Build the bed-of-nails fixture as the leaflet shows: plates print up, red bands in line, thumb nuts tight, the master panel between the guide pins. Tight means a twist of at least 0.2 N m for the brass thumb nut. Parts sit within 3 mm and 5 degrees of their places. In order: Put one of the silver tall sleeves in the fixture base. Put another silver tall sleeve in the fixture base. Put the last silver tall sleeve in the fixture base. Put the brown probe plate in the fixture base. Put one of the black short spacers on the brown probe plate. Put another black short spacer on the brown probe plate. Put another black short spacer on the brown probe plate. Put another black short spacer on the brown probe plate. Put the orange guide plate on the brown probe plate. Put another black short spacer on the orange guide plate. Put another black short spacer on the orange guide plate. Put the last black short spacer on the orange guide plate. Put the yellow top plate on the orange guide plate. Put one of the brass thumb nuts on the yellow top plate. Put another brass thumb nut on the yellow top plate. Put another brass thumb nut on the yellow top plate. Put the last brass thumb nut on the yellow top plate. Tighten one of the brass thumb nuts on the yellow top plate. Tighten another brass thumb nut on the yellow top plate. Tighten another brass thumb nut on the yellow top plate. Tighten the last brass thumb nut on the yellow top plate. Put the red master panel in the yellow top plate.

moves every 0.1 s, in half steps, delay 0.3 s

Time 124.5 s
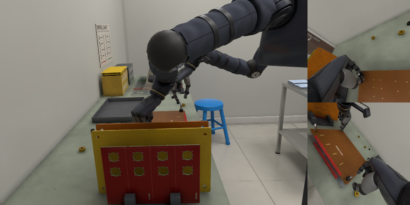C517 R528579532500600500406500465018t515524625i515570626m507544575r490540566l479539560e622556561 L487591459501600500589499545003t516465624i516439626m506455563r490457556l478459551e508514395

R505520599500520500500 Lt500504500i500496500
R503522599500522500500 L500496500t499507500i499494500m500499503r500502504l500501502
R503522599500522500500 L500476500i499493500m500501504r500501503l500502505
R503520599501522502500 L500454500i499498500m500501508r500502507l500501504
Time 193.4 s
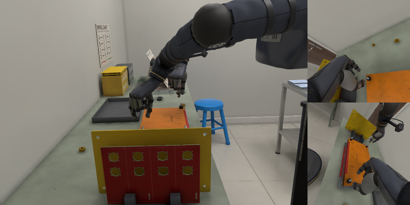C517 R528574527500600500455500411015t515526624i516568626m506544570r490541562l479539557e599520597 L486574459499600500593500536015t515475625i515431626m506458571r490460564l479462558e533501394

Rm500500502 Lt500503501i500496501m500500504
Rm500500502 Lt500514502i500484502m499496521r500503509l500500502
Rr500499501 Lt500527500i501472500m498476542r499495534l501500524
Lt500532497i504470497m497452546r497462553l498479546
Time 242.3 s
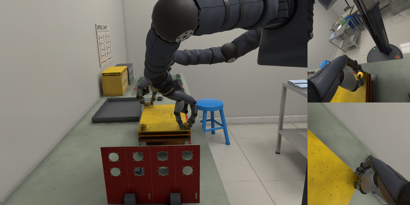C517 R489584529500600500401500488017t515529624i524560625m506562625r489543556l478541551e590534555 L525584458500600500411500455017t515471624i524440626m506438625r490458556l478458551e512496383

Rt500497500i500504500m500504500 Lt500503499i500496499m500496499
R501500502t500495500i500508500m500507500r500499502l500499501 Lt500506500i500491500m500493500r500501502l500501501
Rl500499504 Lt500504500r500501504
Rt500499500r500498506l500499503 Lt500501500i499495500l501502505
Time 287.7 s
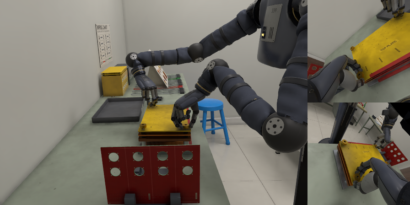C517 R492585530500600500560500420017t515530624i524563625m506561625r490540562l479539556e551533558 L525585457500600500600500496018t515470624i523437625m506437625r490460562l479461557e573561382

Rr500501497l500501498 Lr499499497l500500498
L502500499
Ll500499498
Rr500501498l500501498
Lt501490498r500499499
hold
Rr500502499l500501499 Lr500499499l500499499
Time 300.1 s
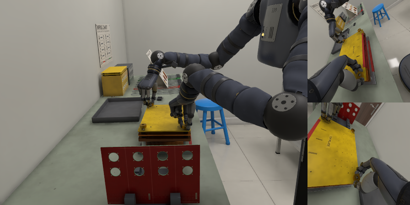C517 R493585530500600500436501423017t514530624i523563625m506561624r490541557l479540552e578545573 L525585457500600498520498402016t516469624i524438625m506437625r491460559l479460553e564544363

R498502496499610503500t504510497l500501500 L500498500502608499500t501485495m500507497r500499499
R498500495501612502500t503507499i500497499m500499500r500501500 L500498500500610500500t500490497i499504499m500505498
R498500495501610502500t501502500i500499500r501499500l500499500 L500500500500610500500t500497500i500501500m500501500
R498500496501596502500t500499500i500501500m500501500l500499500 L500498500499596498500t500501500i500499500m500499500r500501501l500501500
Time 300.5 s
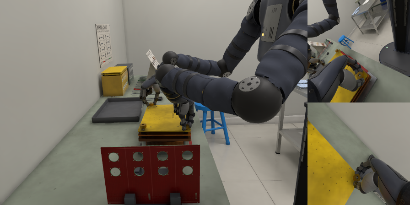C517 R493585530500600500400500494017t514530624i524563625m506561624r490543556l478541551e587555567 L525585457500600499442499419017t515470624i523439625m506437625r490459557l479459552e551538371

R498500496502556499500t501498500i500503500m500503500r500499500 L500498500499554498500t500502500i500498500m500497500
R498500496502504499500t502497500i500505500m500504500 L500500500498504501500t499502499i500496500m500496500
R499500498502448499500t502496500i500506500m500505500r500500501l501500501 L502502499498448501500t499503499i500495500m500495500r500500501l501500501
R502500499502408499500m500505501r500498503l500500503e529476590 L503500501498406501500t499503500i500495500m500496500r500500502l501501503
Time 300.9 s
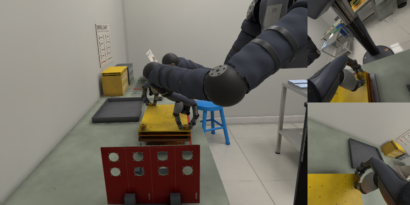C517 R493585530499600499422500562020t512527625i524563625m506563624r491542556l478541551e583564547 L525585457500600500402500479021t516473625i523438625m506437625r490459557l478459552e540534388

R503500501500392500500t501497500r500499506l500499503 L502500499501392502500r500499505l500501503
R503500501498390501500i500501500l501498505 L500500500501390502500i500498500r500500504l500501506
R501500502498390501500m500501500r500500503l500500503 L500500500500390500500r500501503
R499500503498390501500r500500502l500500503 L500500500501390502500r500501503
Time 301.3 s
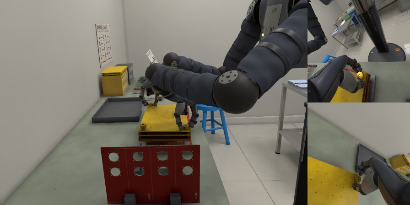C517 R492585529500600501402500522030t515524624i524569625m506568625r491540558l478541553e585561555 L525585457500600499422499438029t515476624i523432625m506431625r490460559l479461553e543536382

R499500503498394501500r500500502l500500503 L500500500501392502500e567524453
R501500502498396501500t500501500l500500502e452464510 L500500500503394501500l500500501e572546481
R500500500497396499500r500500502l501500501 L500500500501396502500r500499501
R499500498497394499500r500500502l501500501 L498498501501394502500r500499501
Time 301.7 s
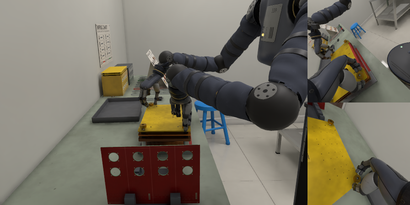C517 R493585530500600501418501443032t515523624i524570625m506570625r491540563l478540557e585550573 L525585457500600498493498400031t515476624i523431625m506431625r490461564l479461559e556540366

R498500501500392500500 L496498502501392502500e560570550
R498500501500392500500t500504500i500496500m500496500 L499498503499390503500t500496500i500503500m500503500
R500500500500392500500t500505500m500495500 L500500500499390503500m500504500
R500498500500398500500t500505500i500495500m500495500 L500498500499396503500t500496500i500503500
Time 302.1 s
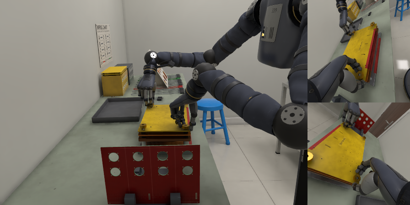C517 R493585530500600500484500401031t515523624i524570625m506570625r491540565l479540559e572542572 L525585457501600500566499425031t515476624i523431625m506431625r490460565l478461559e570550365

R498498501502436499500t500505500i500496500m500495500 L500498500499434503500t500496500i500504500m500504500
R498498501502478499500t500503499i500499500m500499500 Lm500504500
Rt501514496i499494498m500495498r500500498l500500498 L500498500498496501500t500497500i500504500m500499500
Rt502523491i498488496m500490495r500500497 Lt501487496i499505498m499505498r500500499l501500499
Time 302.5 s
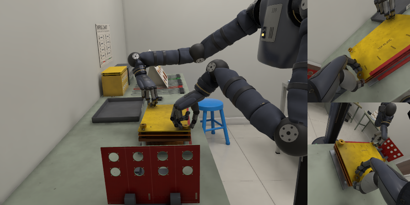C517 R492585530499600499556500417022t516528625i524565625m506565625r491540566l479540559e553533561 L525585457501600501600499492023t515472624i523434625m506434625r490460566l478461559e581565384

Rt502524491i498488496l500500497 Lt503473489i498512495m499512494r500500497l501500497
R502500499500508500500t501520494r499500497 L502500499500508500500t503474490i498512496
R501500497500546500500t501518494i499490497m499492497r499500497l501501498 L500500500500546500500t503481493i499509497m500507497r500500497l501500497e483476446
R501500497500588500500l501501498 L500500500500588500500t503480493i499510497m500508497r500500497l501499497
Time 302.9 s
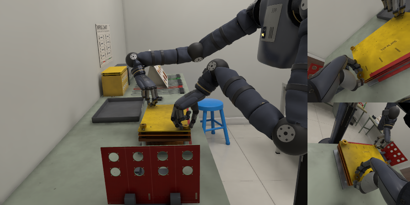C517 R492585530500600500560500420017t516531624i524564625m506562624r491540563l479540558e551532558 L525585457500600500600500496018t515469624i523436625m506437624r490460565l479461559e582566388

R501500497500606500500t502520493r500501497l501501498 L500500500500606500500t502479492
R501500497500608500500t503521493i498490497l500500498 L500500500502610499500t502477491i498511496m500509496r500500497l500500498
R499500498498610501500t504522492r500501497l500500498 L501500502502610499500t502475490i498512496m500510496l500500498
R499500498499610503500 L501500502502608499500m500511496r499499497l500500498
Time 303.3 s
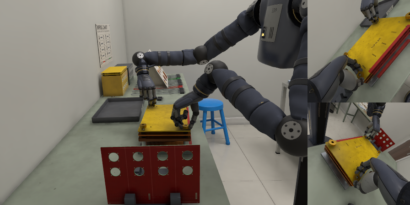C517 R493585530500600501519501402016t515531624i524563625m505561624r490540560l479540555e558536564 L525585457500600499588499453016t516468623i524437625m506438624r491460561l480461555e578561377

R500500496499606503500t504520493i498491497r500501498l500501498e573538511 L500500500501606497500l500499498
R500500496499604503500t504519494i498492497m501494498e560550482 L501500502501606497500t501476490m500510496e441464515
R498500496498608501500 L503500501501608497500t500477491i498511496m500509496r500499499l500499499
R498500496500610500500t506518495i498493498m500494498r500501499e528554444 L504498500501608497500t499478492i498510497m500507497l500499499
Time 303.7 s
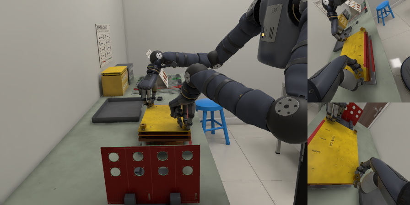C517 R493585530500600501441501420016t514531624i524562625m505561624r490541557l479541553e577544574 L525585457499600498526499403015t516468623i524437624m505438624r490459558l479460552e566546364

R498500496501610502500m499494498l500500499 L504500500501610497500t498479492r500499499
R499500498501610502500t507514496i499495498m499496498 L504500500501612497500t498483494i498508498m501506498
R498500496503610501500t504505499i500499500m500499500l501500500 L504500500499612498500t498494498i500503499m501502499
R498500496502606499500t502499500i500501500m501501500r500499501l500500501 L505500498499606498500t498500500i501500500m500499500r500501501
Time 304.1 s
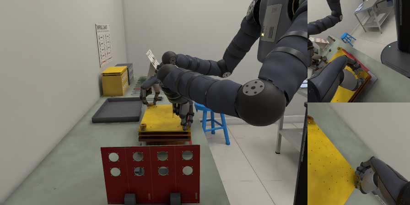C517 R493585530501600499401500488016t511530624i523562624m506561624r490542556l478542551e587555567 L524585457499600499448499415015t518468623i524437625m505439624r490458557l478459551e553539371

R499500494502570499500t503497500i500503500m501502500 L502500499500568500500t496502500i501497500m500498500l500500501
R498500495502522499500t504496501i500503500m501504500 L501500502500522500500t495503500i500495500m500497500
R499500498502464499500t502496500i500504500m500504500 L501500502498464501500t495504500i500495500m500496500
R500500500502416499500t502496500i500504500m500506500r500500503l500500501e527482580 L501500502498418501500t497503500i500498500
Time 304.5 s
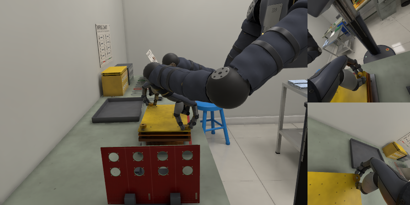C517 R493585530499600499420500561019t508529624i524563625m506563625r490542556l478542551e584564547 L525585457500600500403500476016t523469624i524438624m505438624r490459557l478459551e541535387

R503500501503396501500t503496500i500503500r500499504l501498505 L502500499500396500500
R502500499501398502500t503497500l501499504 L502500499500396500500
R502500499498434501500t502500501i500502501r500498504 L501500497500432500500t499502500i500499500m500499500r500500502l501502502
R501500502498474501500r500498503l500500502 L499500498t498502501i500498501m501498501r500502503l500501503
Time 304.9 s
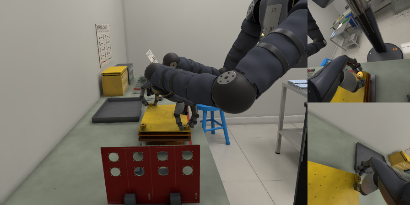C517 R492585530500600500404500528029t512525624i524568625m507568625r490542558l478541552e585563552 L525585457500600500418500443026t518474624i524433624m505433624r490459557l478459552e543536383

Rr500499503 Lm501498501r500501506l500501504
Rt500504500i500497500m500497500r500501503l501499503 Lt498498501i499501501m501502501r500500507l501501506
Rt500507500i500494500m500496501 Lt499494500i499505500m501504500l501501505
Rm500496501 Lt499493500i500506500m500505500
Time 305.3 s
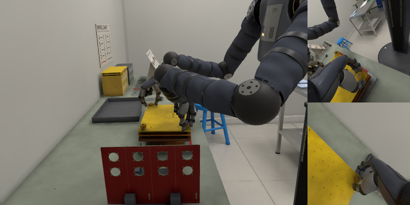C517 R493585530499600500401499489032t515523625i524570626m507570625r490539563l478540557e588557565 L525585457500600500446500416029t516476624i524431625m505432625r490460560l478460554e551539373

Rt500506500i500494500m500495500 Lt500494500i500506500m500505500
Rt500501500i500494500m500494500 Lt500500499i500505500m500502500
Ri500494500m500494500 Li500506500m500500499
Rt501509498i499496499m500497499 Lt501492498i500503499m500504499
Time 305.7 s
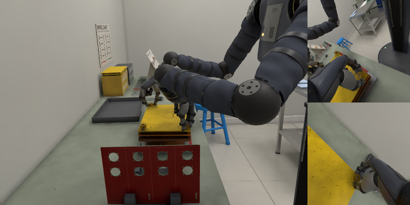C517 R493585530499600500401499489023t515528625i524565626m507566626r490540566l479539559e588557565 L525585457500600500446500416021t515471625i524436626m506435625r490460566l479461560e551540373

Rt503528490i498490495m499490494r500500498l500500498 L500500500500498500500t502474492i498510496m499512495r500500498l500499498
R500502500t505543480i497482492m499483491r500500497 Lt505460482i497517492m499519491r500500497l501500497
Rt506546475i497479490m499480489l500500497 Lt504466486i497515494m499516493l501500497
Ri496479491r500500497 Lr500500497l501500497
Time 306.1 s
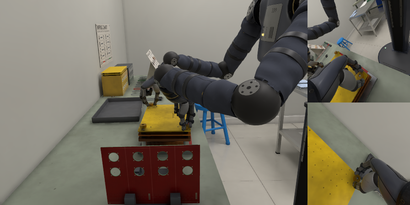C517 R493585530499600500401499489019t515528625i524561626m507562626r490540566l479539559e588557565 L525585457500600500446500416018t515471624i524439626m506436625r490460566l479461560e551540373

Rt506544476r500500497l501500498 Lt505464483i497516493m500518491r500500497
Rl501501498 Lt505459479i497519492m500519490r500500497l500500498
Rm493478489r499500497l500501498 Lt506457477i496520491m499520489r500500497l500500498
Lt506456476m498522489l500500498
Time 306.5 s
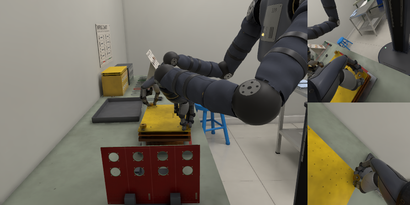C517 R493585530500600500401500489016t515531624i526560625m511563625r491540562l479539556e588557565 L525585457500600499447500415015t515469624i524440625m505437625r490460562l479461556e551540373

R499500503500502500500t510545476i497481492r500501497l500500498 L501500502500504500500r500499497l500499498
R498500501500522500500 L499500503500524500500i497521490m504518491l500499498
R496500502500546500500t510543477i497482492r500501498l500501498 L497500503500546500500
R498500501500558500500r499501499 L501500502500558500500t505458477r499499499l500499499
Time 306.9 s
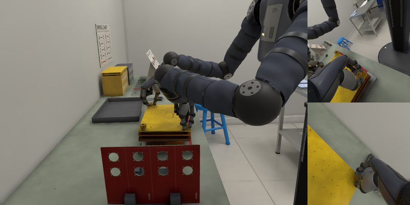C517 R493585529500600500401500489015t513531624i523559625m512563625r490540559l479540554e588557565 L525585456500600499447500416013t514468624i523440625m501440624r490460559l479460553e551540373

R498500501501558502500t511545475m493477488r499501499 L505500498499558498500
R498500501503538501500t511545475r500501499l500501499 L505500498499538498500
R501500502502516499500m493476487r500502499 Lr500499499
hold
